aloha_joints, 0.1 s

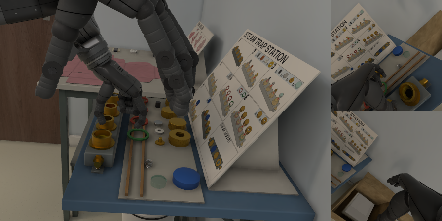R joints 106 60 -55 99 -101 104 -146, 472 -339 283, 0 0 -100, 100 0 0, 96, tips 15 -12 123, 21 106 124, 4 106 125, -13 107 122, -28 104 102. L joints 109 25 -98 110 66 -74 79, 485 9 71, -1 0 -100, -98 20 1, 44, tips 15 -6 122, 15 -85 120, 6 -44 74, -10 -40 66, -21 -39 59. Torso joints 247. Base. Camera 478 -603 386, 15 90 -41, 99 -12 11
[1.903, 0.432, -1.714, 1.911, 1.146, -1.288, 1.376, 0.46, 0.015, -0.006, 0.122, 0.015, -0.085, 0.120, 0.006, -0.044, 0.074, -0.010, -0.040, 0.066, -0.021, -0.039, 0.059, 1.848, 1.054, -0.956, 1.730, -1.756, 1.817, -2.556, 1.00, 0.015, -0.012, 0.123, 0.021, 0.106, 0.124, 0.004, 0.106, 0.125, -0.013, 0.107, 0.122, -0.028, 0.104, 0.102, 0.247, 0.000, 0.000, 0.000]

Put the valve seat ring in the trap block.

[1.912, 0.357, -1.759, 1.810, 1.138, -1.475, 1.694, 0.32, 0.015, -0.016, 0.106, 0.016, -0.075, 0.107, 0.006, -0.044, 0.074, -0.010, -0.040, 0.066, -0.021, -0.039, 0.059, 1.850, 1.054, -0.955, 1.730, -1.755, 1.818, -2.556, 1.00, 0.015, -0.012, 0.123, 0.021, 0.106, 0.124, 0.004, 0.106, 0.125, -0.013, 0.107, 0.122, -0.028, 0.104, 0.102, 0.247, 0.000, 0.000, 0.000]
